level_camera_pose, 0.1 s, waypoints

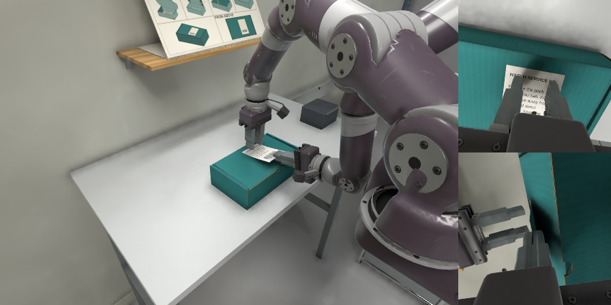R 142 467 638, -66 23 71, 16 97 -17, 0. L 74 461 705, 0 100 0, 72 0 69, 30. Base. Camera 1466, -1 58 82, 100 2 0
R536617410434523571516597483000 L518615426500600500572500569030 B500500500

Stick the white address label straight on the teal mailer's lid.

R535617410434523572516597484000 L518615426499600501572500569030
